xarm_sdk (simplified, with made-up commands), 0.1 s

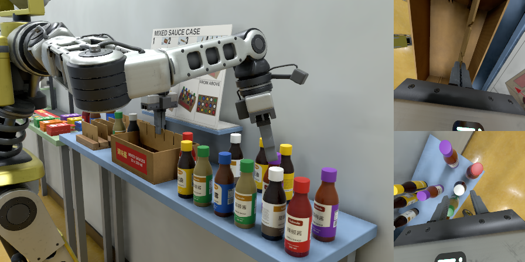R 336 -578 187, 18 -19 -97, -71 -70 0, 50. L 415 -51 121, 0 0 -100, 100 -1 0, 2. Base. Camera -213 -1031 390, 61 76 -23, 78 -62 0
right.set_servo_cartesian([335.9, -578.0, 187.2, 179.8, -15.1, -45.4])
right.set_gripper_position(384)
left.set_servo_cartesian([414.6, -50.9, 121.4, -179.9, -0.1, 89.6])
left.set_gripper_position(14)
base.move(0.0, 0.0, 0.0)

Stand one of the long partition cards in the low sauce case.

right.set_servo_cartesian([335.7, -577.9, 187.0, 179.8, -15.1, -45.4])
left.set_servo_cartesian([414.6, -50.9, 101.4, -179.9, 0.0, 89.6])
left.set_gripper_position(0)
base.move(-0.1, 0.1, 0.0)
